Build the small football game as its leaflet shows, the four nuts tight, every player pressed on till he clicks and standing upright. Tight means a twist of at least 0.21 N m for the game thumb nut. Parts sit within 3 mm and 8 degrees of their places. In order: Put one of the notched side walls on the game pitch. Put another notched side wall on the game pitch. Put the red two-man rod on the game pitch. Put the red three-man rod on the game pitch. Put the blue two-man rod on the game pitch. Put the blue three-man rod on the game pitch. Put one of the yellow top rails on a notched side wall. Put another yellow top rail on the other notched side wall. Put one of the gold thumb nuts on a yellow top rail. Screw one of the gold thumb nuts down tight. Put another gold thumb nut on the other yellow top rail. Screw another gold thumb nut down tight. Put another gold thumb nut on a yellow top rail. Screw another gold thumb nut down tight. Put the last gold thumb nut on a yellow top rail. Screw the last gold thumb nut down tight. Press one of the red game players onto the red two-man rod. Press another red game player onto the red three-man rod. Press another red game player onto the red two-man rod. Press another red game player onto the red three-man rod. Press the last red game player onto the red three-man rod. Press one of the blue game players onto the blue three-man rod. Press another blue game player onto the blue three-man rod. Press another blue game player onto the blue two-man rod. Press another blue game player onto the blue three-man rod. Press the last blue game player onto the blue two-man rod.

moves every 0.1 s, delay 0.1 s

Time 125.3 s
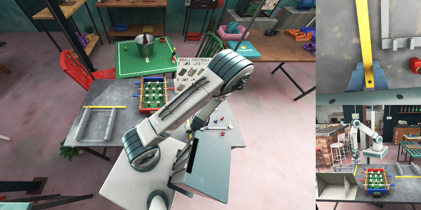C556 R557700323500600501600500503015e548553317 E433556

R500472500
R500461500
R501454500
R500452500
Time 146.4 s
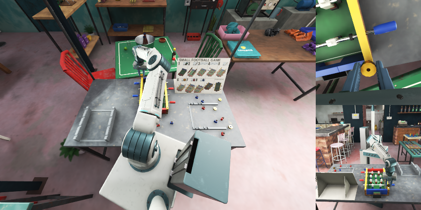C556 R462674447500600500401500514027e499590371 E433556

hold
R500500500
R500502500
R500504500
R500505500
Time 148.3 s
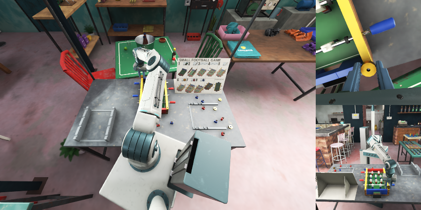C556 R462678448500600501406500533027e498592371 E433556

R500500500499559500500e493496500
R500500500499559500500
R500500500500559500500
R500500500500559500500
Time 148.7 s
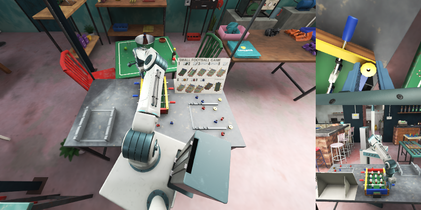C556 R462678448500600500460500592027e495590371 E433556

R500500500500559500500e494495500
R500500500499559500500
R501500500499560500500
R501500500500560500500
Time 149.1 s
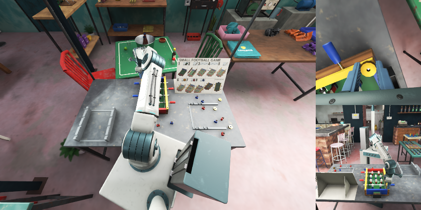C556 R461678448499600500540500591027e492587371 E433556

R501500500500559500500
R502500500499559500500
R502500500499559500500e492498501
R502501500499559500500
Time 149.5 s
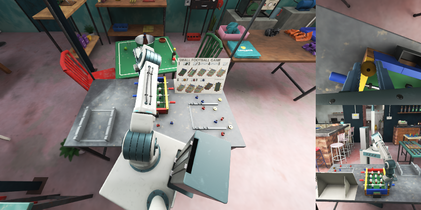C556 R462678448499600501595500532027e488584371 E433556

R502501500499559500500
R502501499499559499500
R502501499500559499500
R503501499500559499500e491495498
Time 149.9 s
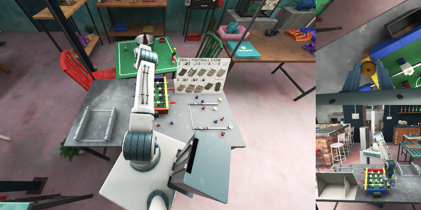C556 R462678448499600500588501452027e484583371 E433556

R503501499500560499500
R503501499499560500500
R503501498499559500500
R503501498499559499500
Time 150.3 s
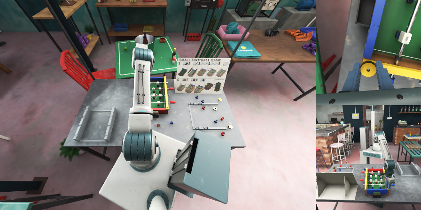C556 R462678448499600500524501403027e479581370 E433556

R503501498499559499500e489497498
R501501498499559499500
R500501499500559499500
R501501499500559499500
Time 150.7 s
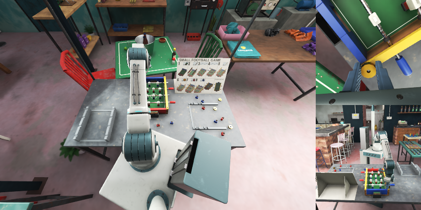C556 R462678448499600500445500417026e474580370 E433556

R501501500500556499500e489500499
R502501500500537499500
R502501501
hold
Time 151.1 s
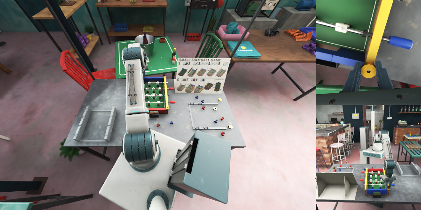C556 R462678447499600501406500466025e470579369 E433556

hold
R500500500500500500500
hold
hold
hold
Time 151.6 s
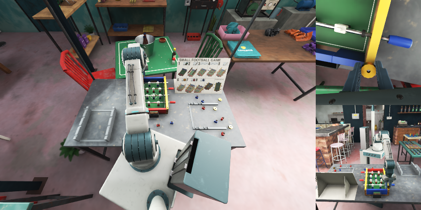C556 R462678447499600501406500466025e470579369 E433556

R500500500500500500500
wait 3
R501500501500490500512
R502501502500479500500
R502501502500462500500
